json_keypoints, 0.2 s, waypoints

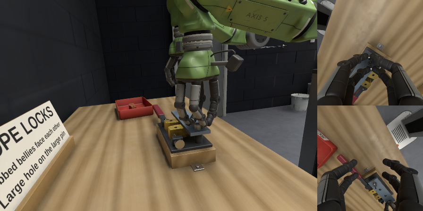R 477 -153 1008, 0 0 -100, -81 59 0, 59, tips 18 -38 146, 18 38 146, -18 38 146, -18 -38 146. L 534 88 957, 0 0 -100, 87 50 0, 2, tips 19 6 146, 18 -12 148, -18 -5 147, -18 13 149. Base. Camera 690 439 1100, -18 -95 -27, -98 21 -7
{"right": {"points": [477.2, -152.9, 1128.2, 509.1, -176.8, 1008.3, 445.0, -129.7, 1008.2], "thumb": [18.3, -37.8, 146.4], "index": [18.4, 37.7, 146.4], "middle": [-18.4, 37.6, 146.5], "ring": [-18.4, -38.0, 146.5]}, "left": {"points": [533.7, 88.1, 1077.4, 543.4, 93.9, 957.4, 524.4, 83.0, 957.3], "thumb": [19.1, 6.1, 145.7], "index": [18.4, -11.8, 148.2], "middle": [-18.4, -5.2, 146.8], "ring": [-18.4, 12.7, 148.7]}, "base": [0.0, 0.0, 0.000]}

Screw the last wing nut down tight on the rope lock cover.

{"right": {"points": [477.2, -153.2, 1128.1, 509.3, -177.0, 1008.1, 445.1, -129.9, 1008.1], "thumb": [18.2, -37.8, 146.3], "index": [18.4, 37.5, 146.4], "middle": [-18.4, 37.3, 146.4], "ring": [-18.4, -37.7, 146.7]}, "left": {"points": [533.5, 87.7, 1078.1, 543.7, 93.6, 958.1, 523.4, 82.3, 958.1], "thumb": [19.1, 8.1, 145.7], "index": [18.4, -11.8, 147.2], "middle": [-18.4, -6.3, 146.8], "ring": [-18.4, 12.4, 147.1]}}
